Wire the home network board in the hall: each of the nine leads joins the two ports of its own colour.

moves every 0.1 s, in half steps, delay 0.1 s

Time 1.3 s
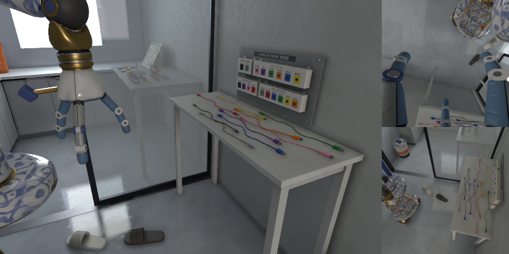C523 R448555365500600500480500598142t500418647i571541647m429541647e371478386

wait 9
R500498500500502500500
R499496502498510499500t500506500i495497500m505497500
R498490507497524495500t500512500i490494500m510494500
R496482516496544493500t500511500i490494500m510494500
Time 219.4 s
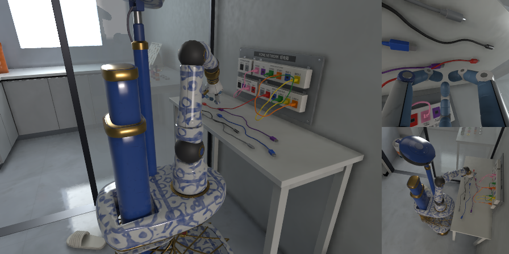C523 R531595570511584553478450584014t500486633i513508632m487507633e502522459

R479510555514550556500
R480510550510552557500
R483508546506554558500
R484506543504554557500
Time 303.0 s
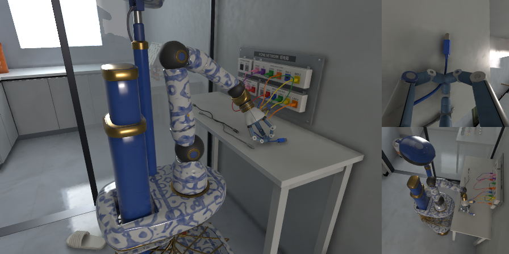C523 R579608468550579465482469406003t500489631i507503632m492506632e487522448

Rt500492501i508505501
Rt500498500
Rm499500500
hold
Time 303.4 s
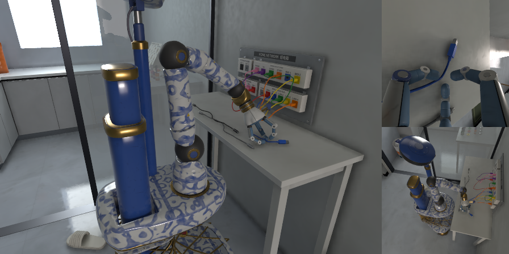C523 R579608468550579465482469406024t500480633i517510632m483510633e487522448

hold
hold
hold
R500498500
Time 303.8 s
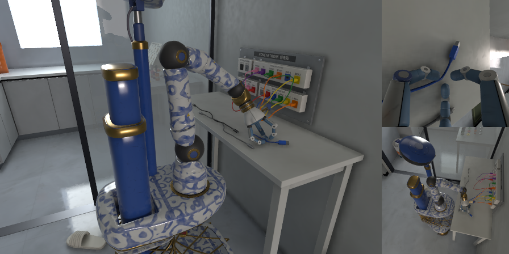C523 R579608468550579465482469406023t500480633i517510632m483510632e487522448

R500492500
R500482500
R500472500
R500468498
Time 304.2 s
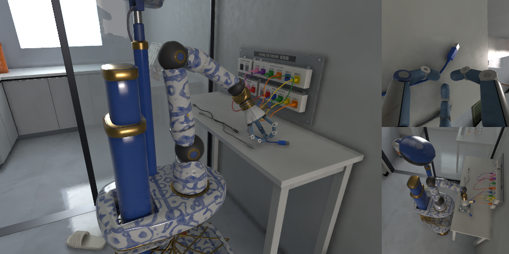C523 R579605468550579465483470406023t500480633i517510632m483510632e487522448

R500474498
R500484500
hold
R502496500
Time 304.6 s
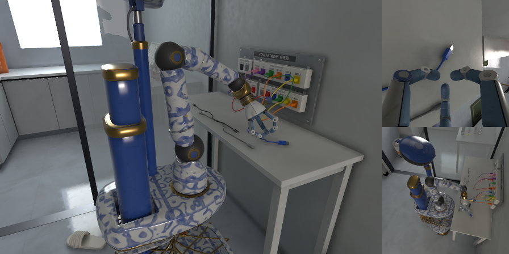C523 R578601468550579465483470406023t500480633i517510632m483510632e484523447

hold
hold
R504502499500496500500t500501500i499500500m501500500
R508506500500488500500
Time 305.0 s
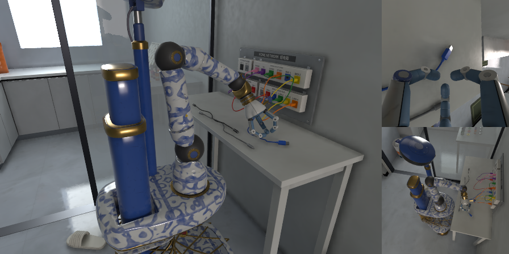C523 R579601468551579465483469406023t500480633i517510632m483510632e484523447

R516512498500478500500t500505497i493496496m507496496
R522516497500470500500t500502500i499499500m502499500
R522518497500470500500t500503499i496497498m504498498
R518518498500474500500t500509495i489493492m511494492
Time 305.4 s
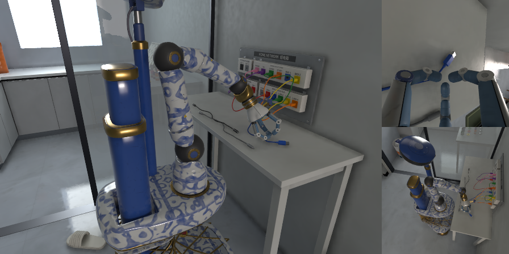C523 R583603468556579474499469405015t500484632i513508631m487508631e483523446

R516520498500480500500t500500501i500500501m500500501
R512520499500484500500t500505497i493496496m507496496
R508518500500488500500t500496503i505504505m495503505
R504514499
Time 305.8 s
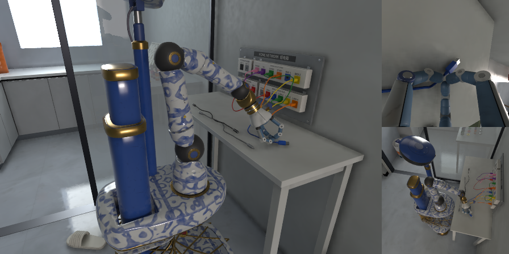C523 R586608468559579482512469406004t500488630i508504628m492505628e484523445

R502510500500498500500t500497503
R500504500
hold
Rt500499501
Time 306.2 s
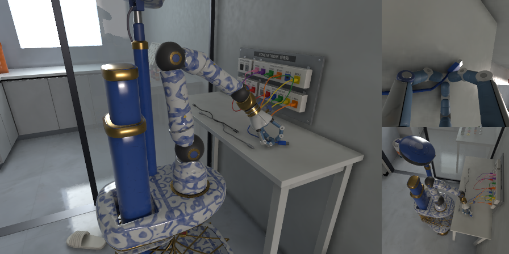C523 R586609468559579483514469406013t500486632i512508632m488507632e485522445

hold
hold
R500504500
R500506500
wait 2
R506504499t500496501i502501501m497500501
R511504495t500495501
R517504494t500495501m496501500
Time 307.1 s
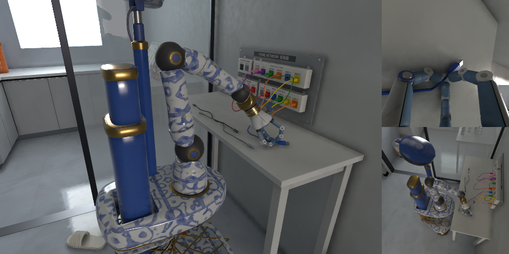C523 R586609468559579483514470406013t500486632i513508632m488508632e485522445

R517506494t500496501i501500500m497501500
R517506496
R517506496m498501501
Rt500498502
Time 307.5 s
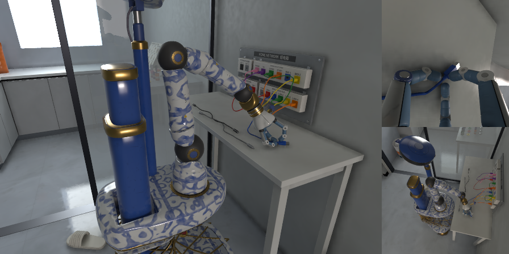C523 R589609467559579484514470406018t500482632i514508633m485509632e487522446

hold
R503506497
Rm499500502
hold
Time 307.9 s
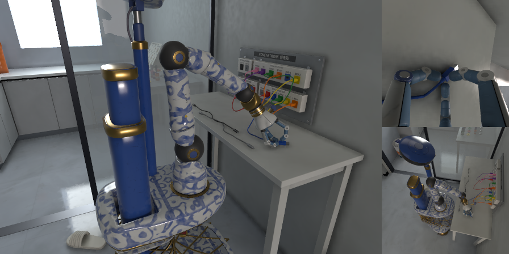C523 R590609467559579484514470406019t500482632i514508633m485509632e488522446

Rt500499502
Ri499500500m499499501
R505508497t500505500i496497500m504497500
Rt500506500
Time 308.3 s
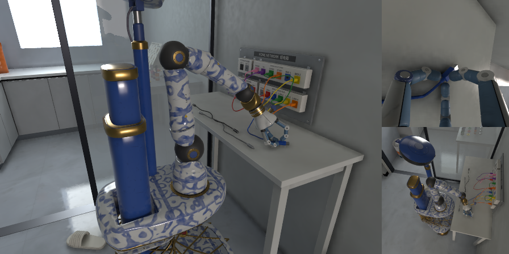C523 R590609467559579484514470406019t500482633i514508633m485509633e488522446

R506510499i496497500m505497499
Rt500505500i495498500m505497500
R503508497t500504500i495498500m504496500
Rt500501499i497498498m502497498
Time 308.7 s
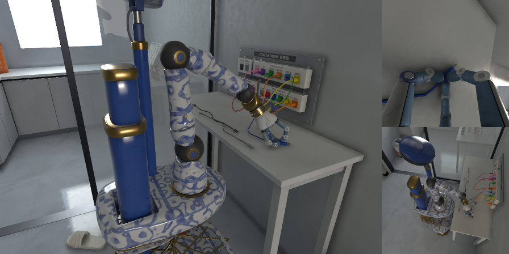C523 R591609467559579484514470406009t500488633i511506633m489507633e489522447

R503506497t500503497i494497495m504496495
R503504497
R504498499i496498497
R502490500i499499500m503498498
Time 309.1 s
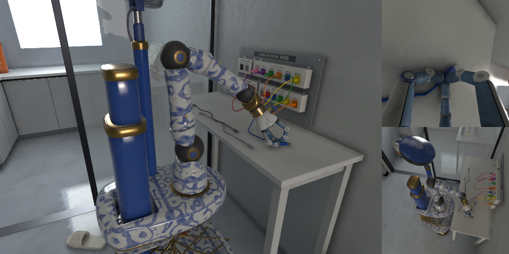C523 R591610467559579483514469406005t500489632i508504631m491506632e489522447

R495480497t500503498i498499499m504497497
R486472493i497498499m505496497
R486474493t500504498i496498498m506496496
R490480494i496498498
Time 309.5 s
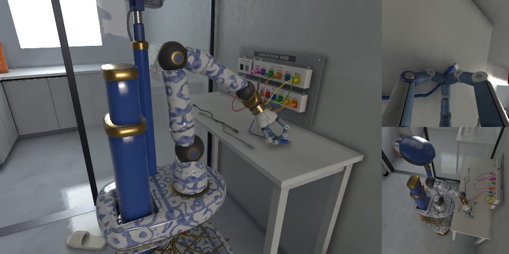C523 R590606466559579483514469406002t500490632i506503629m491506632e485522445

R495488497t500505497i496498498m507495495
hold
hold
R500498502
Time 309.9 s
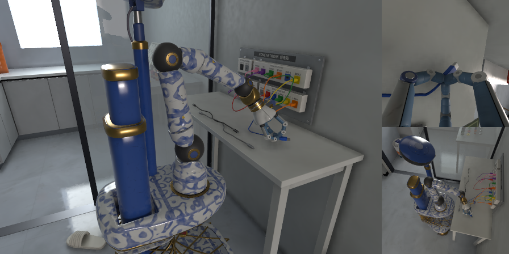C523 R588603465559579483514469406002t500490632i505503630m491506632e483523444

R496486509500498502500
R488472519500494502500
R477448533500490506500
R470428545498486509500
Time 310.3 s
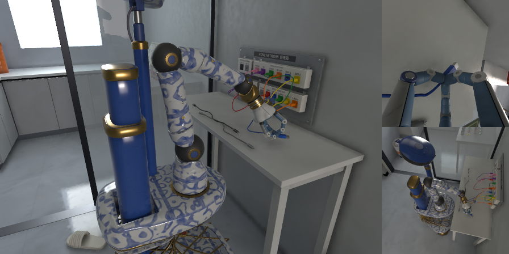C523 R587600467559579484516470406002t500490632i505503630m491506632e481523443

R464416554498482509500t500506496i495497497m508495494
R464412561498478509500t500507496i494497496m509494493e494506475
R467412564500474506500t500507495i493496495m510493492e503502479
R470414567499472502500t500508495m511493492
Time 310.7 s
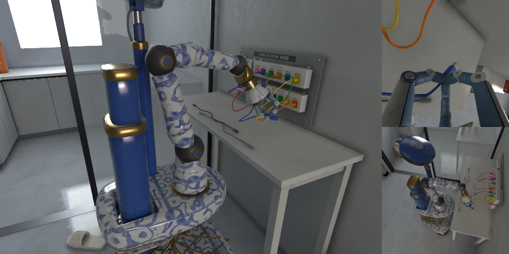C523 R580583478556583491530470410001t500490632i505503630m491506632e478525438

R476418576497468497500
R488426582498464492500i493496495
R513442585499460490500
R539460589501460487500
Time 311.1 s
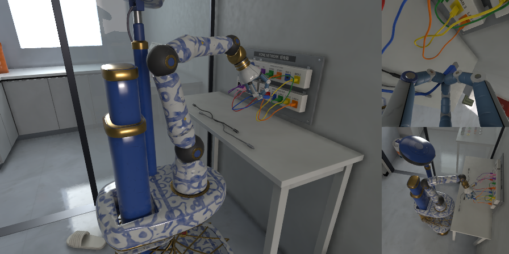C523 R575566495558582503549467419001t500490632i505503630m492506633e480524437

R563478587501464487500
R577488577501470487500
R577486561500478492500
R565480545500486494500
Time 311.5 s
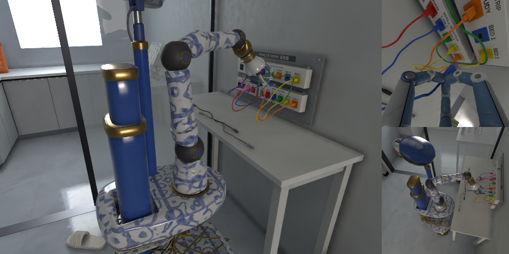C523 R587560513562577518566462435001t500490632i505503630m492506633e491522444

R546478528
R531482515501498498500
R516488506t500507495i494496496m509494492
R507494502t500506496i495497497m508494494
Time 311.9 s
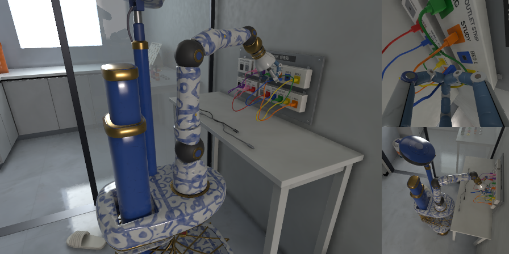C523 R597556520562575522569461439001t500490632i505503630m492506633e500521450

hold
hold
hold
R502506501
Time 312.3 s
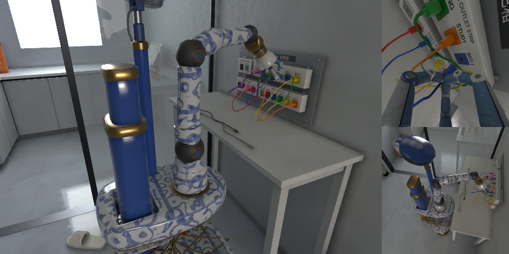C523 R598555521562575522569461439001t500490633i505503630m492506633e501521451

R505512503500500498500
R512508505495504497500
R517500508493506496500
R517492508495506495500
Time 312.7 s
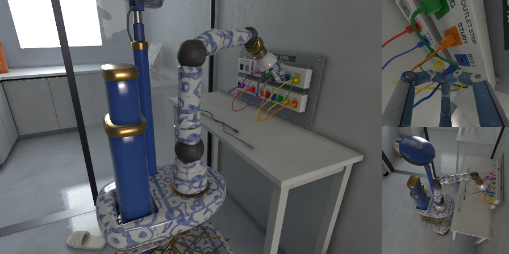C523 R600556521564575519567458439001t500490633i505503630m492506633e502521452

R509488504
R509490504
R512496505
R512500505
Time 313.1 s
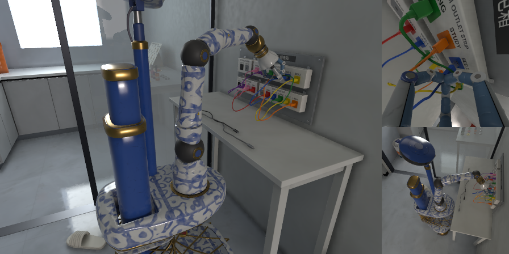C523 R602555523565574517565456438001t500490633i505503630m492506633e504522454

R509500504
Rt500507495i494497496m509494493
Rt500508495i493496495m510493492
Rt500509494i492496494m511493491
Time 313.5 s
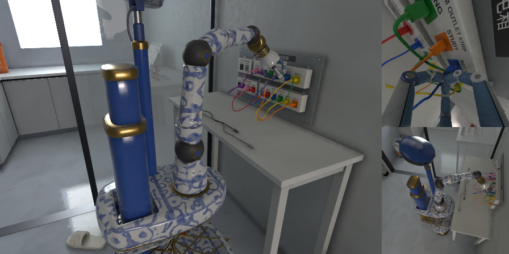C523 R603555523565574517565456438001t500490633i505503630m492506633e506522455

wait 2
R507502502
R511502503
R514502505
R516502504
R516502506
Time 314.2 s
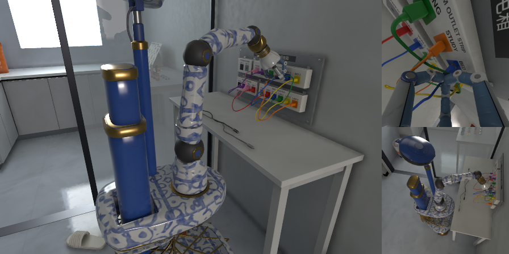C523 R604555524565574517565456438001t500490633i504503630m491506633e507522456

R518502506
R518504506
R520504505
R524504506
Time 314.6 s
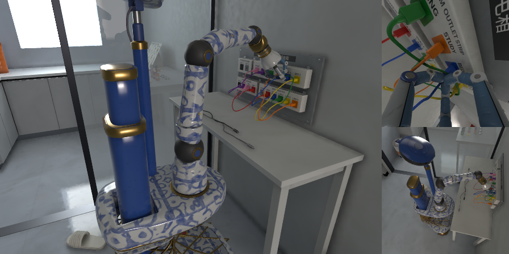C523 R605555524565574517565456438001t500490633i504502630m491505633e508522457

R527506508
hold
hold
R516504506
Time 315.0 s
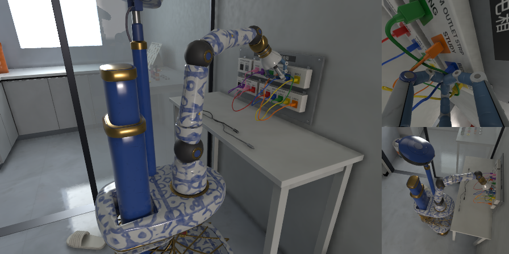C523 R606555524565574517565456438001t500489632i504502629m491505632e508522457

R507502502
R507502502
hold
hold
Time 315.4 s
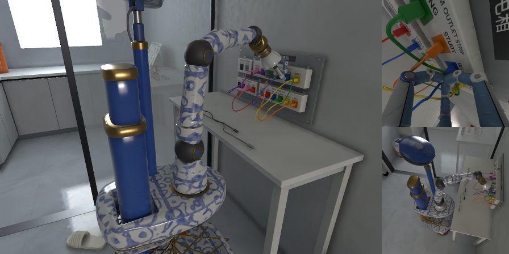C523 R605555524565574517565456438001t500489632i504502629m491505633e508522456

R506502500t500508495i494497496m510494492
R502502500t500503498i500500499m505497496
Rt500498500i506504503m498501499
R498500499t500496500i508505503m496502500
R486498493t500495500i508505503m495502500
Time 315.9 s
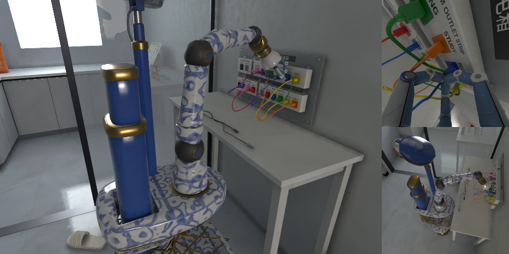C523 R605555524566574517565456438002t500489632i505503629m491505632e507522456

R467496486499498502500i507505503
R436494477499492504500t500499500i503502501m499501500
R409494473498484509500
R400502478496470516500i499499500
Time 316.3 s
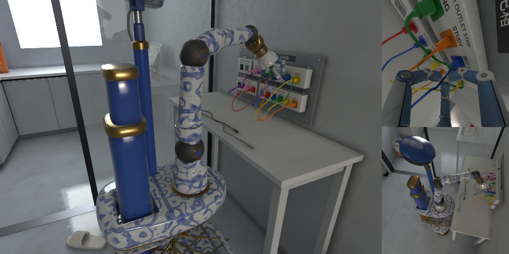C523 R598554521564575518567457440015t500485632i513508633m487507632e502521452

R406512487493458520500
R419520498491452523500
R430526509489448523500
R433536519488442519500
